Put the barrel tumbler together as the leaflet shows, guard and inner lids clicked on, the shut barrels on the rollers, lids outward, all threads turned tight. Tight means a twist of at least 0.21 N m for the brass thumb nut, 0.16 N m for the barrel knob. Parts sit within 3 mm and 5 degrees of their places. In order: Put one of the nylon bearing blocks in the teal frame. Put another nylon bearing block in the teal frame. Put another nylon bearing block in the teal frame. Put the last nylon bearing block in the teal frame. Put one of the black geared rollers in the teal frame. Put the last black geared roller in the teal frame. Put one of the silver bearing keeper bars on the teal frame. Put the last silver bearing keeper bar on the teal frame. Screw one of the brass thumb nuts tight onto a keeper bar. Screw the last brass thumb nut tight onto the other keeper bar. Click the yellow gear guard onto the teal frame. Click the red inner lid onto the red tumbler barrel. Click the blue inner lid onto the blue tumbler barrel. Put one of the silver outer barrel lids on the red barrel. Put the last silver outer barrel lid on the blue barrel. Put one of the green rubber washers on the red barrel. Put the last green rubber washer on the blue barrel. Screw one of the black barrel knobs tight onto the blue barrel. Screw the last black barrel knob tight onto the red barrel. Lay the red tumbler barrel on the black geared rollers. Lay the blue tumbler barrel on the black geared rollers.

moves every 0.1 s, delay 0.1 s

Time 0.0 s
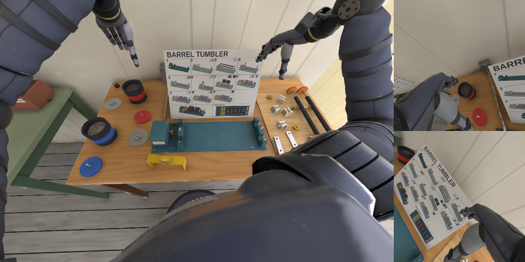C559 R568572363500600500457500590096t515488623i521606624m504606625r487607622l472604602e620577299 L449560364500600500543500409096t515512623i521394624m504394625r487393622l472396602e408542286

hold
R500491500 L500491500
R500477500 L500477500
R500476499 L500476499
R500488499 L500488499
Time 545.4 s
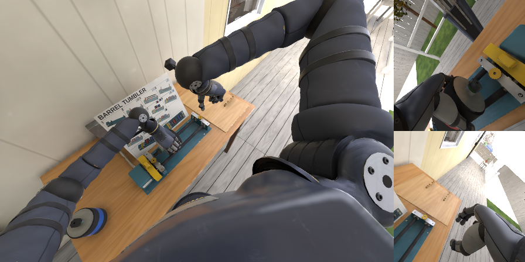C559 R513599344500600500567500574042t515518624i523575625m506575625r490540566l478539560e570526340 L466653326503594534427479565096t516512623i521398625m505401626r488400622l472405607e407603262

L500507499
L500504498
L500501499
L500500499l500502501
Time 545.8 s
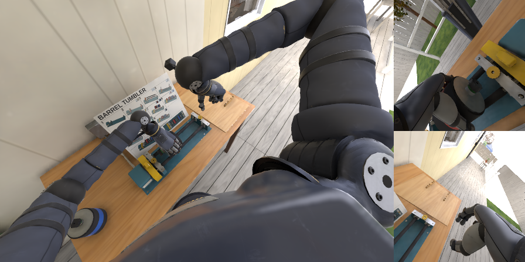C559 R513599344500600500567500574042t515518624i523575625m506575625r490540566l478539560e570526340 L466656325504594534427480565096t515512623i521398625m504401626r487400622l473405607e408604261

hold
hold
Ll501504502
hold
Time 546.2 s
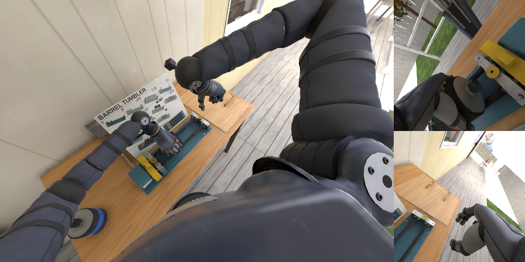C559 R513599344500600500567500574042t515518624i523575625m506575625r490540566l478539560e570526340 L466657326504594534427479565096t515512623i521398625m504401626r487400622l472404607e408604261

hold
hold
L501496499
L501496500
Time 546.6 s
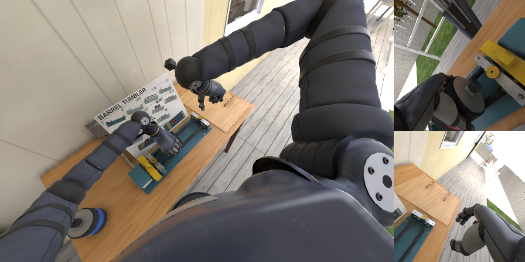C559 R513599344500600500567500574042t515518624i523575625m506575625r490540566l478539560e570526340 L466657326504594534427479565096t515512623i521398625m504401626r487400622l473405607e408604261

L501497500
hold
L501498499
hold
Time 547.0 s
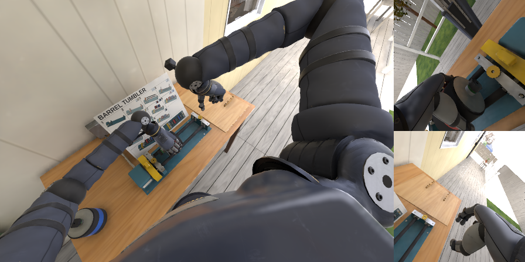C559 R513599344500600500567500574042t515518624i523575625m506575625r490540566l478539560e570526340 L466657326504594534427479565096t515512623i521398625m504401626r487400622l473405607e408604262

hold
hold
L500499499t498484504i501507502m500509501r500504501l500501501
Lt501500500i500501500m500501500r500501500l500501500
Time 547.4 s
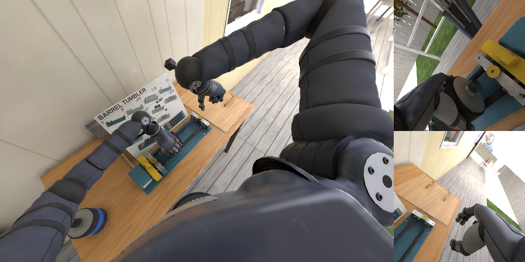C559 R513599344500600500567500574042t515518624i523575625m506575625r490540566l478539560e570526340 L466657326504594534427479565096t515512623i521398625m504401626r487400622l473405607e408605262

Lt500501499i500499500m500499500r500499500l500499500
Lt499501499i500498500m500497500r500497500l500498499
Lt499502498m500496500r500495500l500498499
Lt499506497i500492496m500490496r500489496l499490495
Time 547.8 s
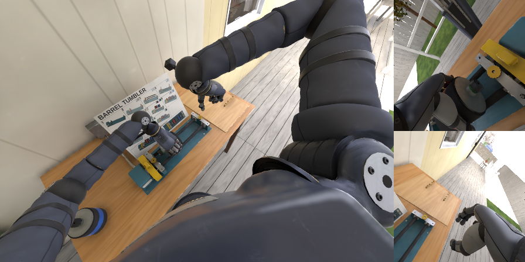C559 R513599344500600500567500574042t515518624i523575625m506575625r490540566l478539560e570527340 L466657326504594535427479565096t515515621i521394624m504398626r487398622l473405607e408605262

Lt500504498i500489494m500491496r500490496l499486492
Lt500501500i500493496m500493497
Li500499499
Lt500499500m500499499
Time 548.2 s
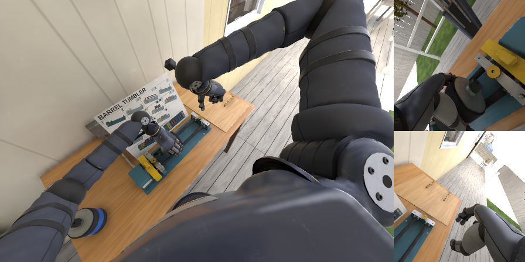C559 R513599344500600500567500574042t515518624i523575625m506575625r490540566l478539560e570526340 L466657326504594534427479565096t515519620i521385619m504388622r487387618l473395602e408605262

Li500502501
hold
hold
hold
